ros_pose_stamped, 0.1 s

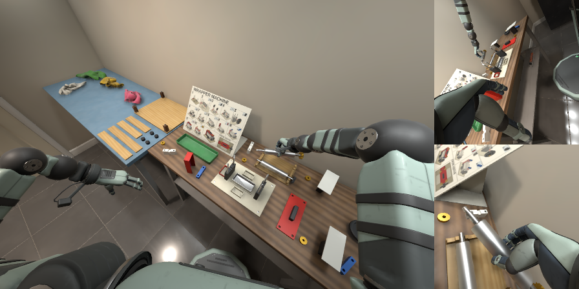R 639 -210 129, -1 7 -100, 100 10 0, 25, tips 15 20 105, 18 57 105, 3 57 105, -11 56 102. L 298 395 186, 0 0 -100, -42 91 0, 81, tips 13 9 104, 20 -88 105, 5 -89 105, -8 -34 55. Base. Camera 132 16 710, 65 12 -75, 18 -98 0
right_pose: {position: {x: 0.6392, y: -0.2101, z: 0.1294}, orientation: {x: -0.670, y: -0.741, z: -0.024, w: 0.027}}
right_gripper: {position: 0.0245}
right_thumb: {thumb_x: 0.0148, thumb_y: 0.0197, thumb_z: 0.1045}
right_index: {index_x: 0.0177, index_y: 0.0571, index_z: 0.1054}
right_middle: {middle_x: 0.0027, middle_y: 0.0565, middle_z: 0.1052}
right_ring: {ring_x: -0.0108, ring_y: 0.0561, ring_z: 0.1019}
left_pose: {position: {x: 0.2981, y: 0.3947, z: 0.1856}, orientation: {x: 0.215, y: -0.977, z: 0.001, w: 0.001}}
left_gripper: {position: 0.0806}
left_thumb: {thumb_x: 0.0127, thumb_y: 0.0089, thumb_z: 0.1037}
left_index: {index_x: 0.0199, index_y: -0.0876, index_z: 0.1045}
left_middle: {middle_x: 0.0054, middle_y: -0.0887, middle_z: 0.1054}
left_ring: {ring_x: -0.0084, ring_y: -0.0339, ring_z: 0.0553}
base: {forward: 0.0000, left: 0.0000, turn_left: 0.000}

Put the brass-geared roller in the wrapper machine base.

right_pose: {position: {x: 0.6164, y: -0.1863, z: 0.1458}, orientation: {x: -0.506, y: -0.862, z: -0.018, w: 0.032}}
right_gripper: {position: 0.0099}
right_thumb: {thumb_x: 0.0187, thumb_y: 0.0645, thumb_z: 0.0793}
right_index: {index_x: 0.0170, index_y: 0.0282, index_z: 0.0921}
right_middle: {middle_x: 0.0043, middle_y: 0.0423, middle_z: 0.0990}
right_ring: {ring_x: -0.0103, ring_y: 0.0501, ring_z: 0.0999}
left_pose: {position: {x: 0.2979, y: 0.3949, z: 0.1856}, orientation: {x: 0.215, y: -0.977, z: 0.001, w: 0.000}}
left_thumb: {thumb_x: 0.0127, thumb_y: 0.0088, thumb_z: 0.1041}
left_middle: {middle_x: 0.0053, middle_y: -0.0885, middle_z: 0.1053}
left_ring: {ring_x: -0.0084, ring_y: -0.0339, ring_z: 0.0546}
base: {forward: 0.0001, left: -0.0001, turn_left: 0.000}
